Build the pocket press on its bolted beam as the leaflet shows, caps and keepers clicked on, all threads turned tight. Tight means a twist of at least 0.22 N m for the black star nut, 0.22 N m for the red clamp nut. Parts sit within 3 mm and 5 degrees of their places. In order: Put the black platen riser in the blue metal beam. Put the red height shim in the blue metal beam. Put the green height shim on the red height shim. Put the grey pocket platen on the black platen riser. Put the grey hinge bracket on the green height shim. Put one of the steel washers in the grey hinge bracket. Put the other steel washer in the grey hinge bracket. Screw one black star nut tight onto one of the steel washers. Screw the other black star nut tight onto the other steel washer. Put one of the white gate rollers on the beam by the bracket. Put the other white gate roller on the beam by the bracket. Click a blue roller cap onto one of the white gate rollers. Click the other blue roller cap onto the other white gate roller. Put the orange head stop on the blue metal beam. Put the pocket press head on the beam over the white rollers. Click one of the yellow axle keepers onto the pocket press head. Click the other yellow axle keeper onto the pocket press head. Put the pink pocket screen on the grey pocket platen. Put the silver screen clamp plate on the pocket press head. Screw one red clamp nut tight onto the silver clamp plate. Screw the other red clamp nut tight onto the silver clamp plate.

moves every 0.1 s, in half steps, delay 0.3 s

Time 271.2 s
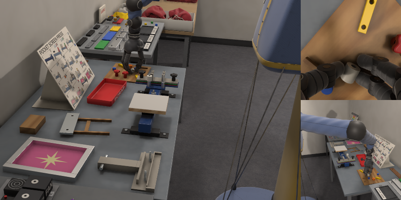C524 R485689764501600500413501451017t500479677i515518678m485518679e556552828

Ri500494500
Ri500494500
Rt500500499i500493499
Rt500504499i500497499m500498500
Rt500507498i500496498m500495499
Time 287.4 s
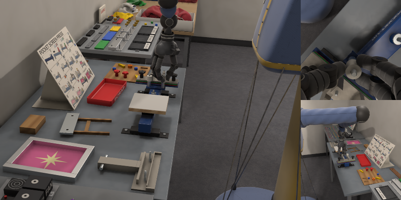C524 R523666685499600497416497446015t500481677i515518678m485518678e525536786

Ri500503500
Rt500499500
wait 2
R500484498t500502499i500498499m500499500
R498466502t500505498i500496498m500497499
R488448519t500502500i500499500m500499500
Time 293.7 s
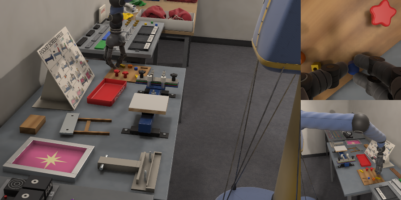C524 R460684773500600500417500444007t500484677i515514678m485514679e544544816

R555448401500502498500t500506497i500496498
R560464394e486488482
R560472390e480486476
R560472390e479488474
R560472390e475494467
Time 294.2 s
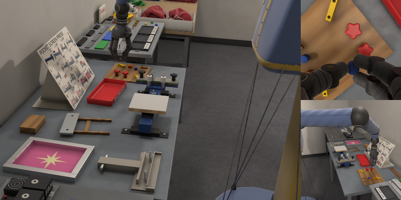C524 R470669756500600500417500445007t500485677i515513678m485514679e546535817

R560472390500502498500e474492465
R562472390e470492459
R562470390e470492459
R562472392e467492450
R560472392e466494446
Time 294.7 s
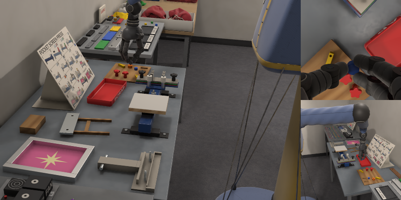C524 R485662727500600501416500445007t500485676i515513678m485514679e541531809

R560472394500502500500e466494444
R557474400e468492444
R547478415
R537484434
R525500458
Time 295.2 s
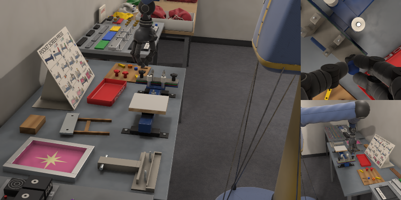C524 R500655700499600501416500446007t500485676i515513678m485514679e532527795

R512512479
R505512490
hold
hold
hold
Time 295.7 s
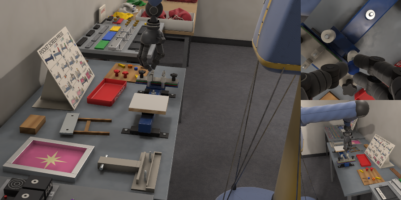C524 R507654687500600501416500446007t500485676i515513678m485514679e526527784

R504502496503500506500
R505508494507500511500
R507512495507500511500
R505512494505500509500
R502510496
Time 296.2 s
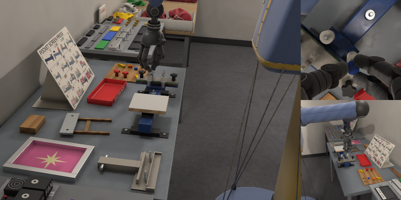C524 R507655687497600502416499446007t500485676i515513678m485514679e525528783

R502508498502500502500
R502508498i500497499m500493497
R502508498e498506498
R502506498e500502502
hold
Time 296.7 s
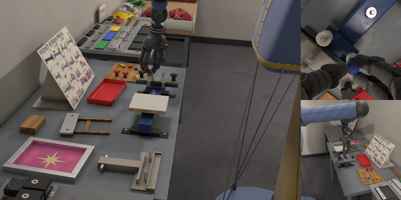C524 R507659687492600505416496446007t500485676i515513678m485514679e523529779

hold
hold
R502498498t500513495i500491497m500488495
R502502498t500523489i500482493m500480491
R502504496t500531483i500476489m500473487
R502506496m500473487
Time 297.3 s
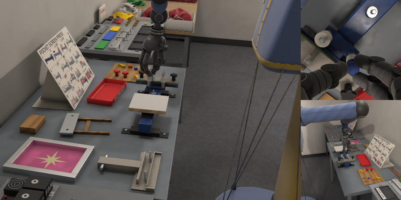C524 R507660687492600505416496446007t500485676i515513678m485514678e523529779

R502512498t500530483i500477489m500475488
R502516498
R502520498i500477489
R502524498
R502524496
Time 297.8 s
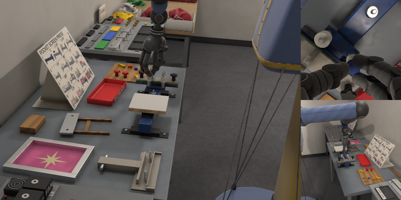C524 R507661687492600505416496446002t500487675i515511677m485513678e523530779

hold
R500516496
R502508496
R502500496
R502496496
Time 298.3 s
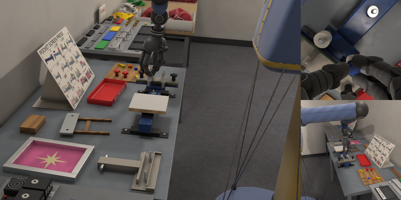C524 R507661687491599505416495446002t500487675i515510676m485513678e523531779

R502494496
R502492496
hold
hold
hold
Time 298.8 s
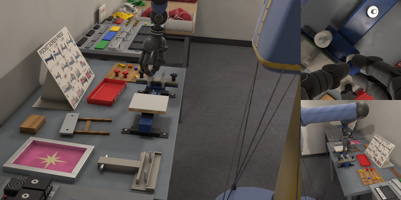C524 R507661687492600505416496446002t500487675i515510677m485513678e523530779

Rt500526486i500481491m500477489
Rt500512494i500493496m500489495
Rt500496500i500507500m500503499
Rt500490501i500511501m500508500
Rt500490501i500512501m500508499
Rt500492501i500510501m500507500
Rt500497500i500503500m500503500
Rt500500501m500500501
Rt500501500i500498500m500499500
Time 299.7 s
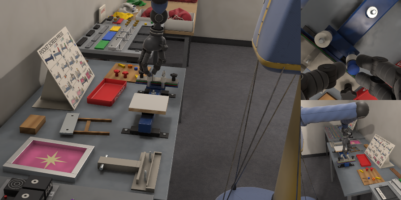C524 R507660687492600505416496446018t500479676i515519677m485520678e523530779

hold
hold
R502482498t500499500i500501500m500501500
R500468504e509478513
R495456530500502500500e522468539
R490456559498504498500t500499500e537472566
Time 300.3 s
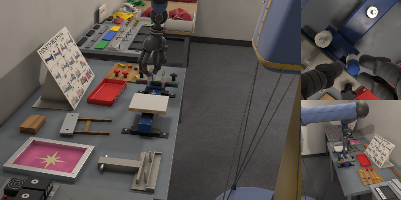C524 R508660687492600505416496446022t500477676i515522678m485522678e523530779

R484470593498504498500e552486596
R479488616498504498500e562500611
R478498628498506496500e568508612
R476498628498508496500e571504604
R476498626498506498500e572506594
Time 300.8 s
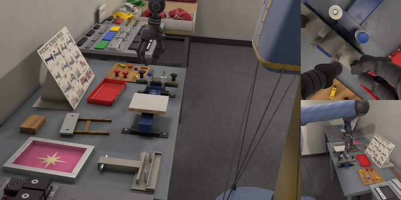C524 R505651702493600504415496448025t500475677i515523678m485523678e530523791

R476496626498506498500e575508591
R478496626498506498500e574510582
R476496626498506498500e571510572
R476498628500506498500e566512563
R477504624500506496500e558514555
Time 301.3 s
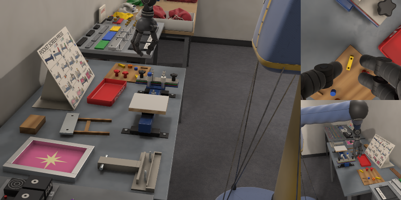C524 R498651736497600502412498453025t500475677i515523678m485523678e549524818

R478514612500506496500e548516543
R482530593500506498500e535524532
R489544567500504500500e520528520
R493552544
R497560524
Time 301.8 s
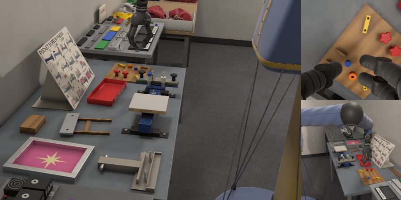C524 R492654768500600500409500458025t500475677i515523678m485523678e566527834

R499566514
R499568506e487538495
R500564500e483534490
R504554496
R502538498
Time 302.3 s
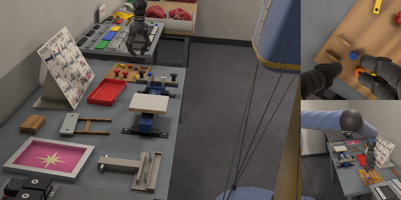C524 R490670778500600500409500459025t500475677i515523678m485523678e568535837

R502520498
hold
hold
hold
R502496498
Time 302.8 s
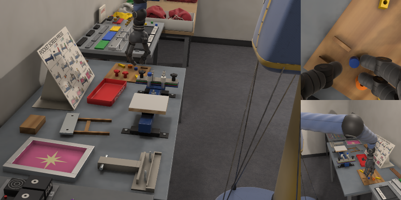C524 R490681778500600500409500459025t500475677i515523678m485523678e565541836

hold
R502496498
R502494498
hold
R502496498
hold
R502498498
R500506498
R496516498
R496524498
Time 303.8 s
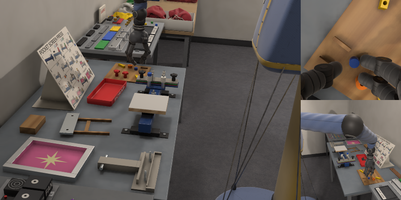C524 R491681778500600500409500459025t500475677i515523678m485523678e566541836

R498526498
R500520500
R502514498500502500500
hold
hold
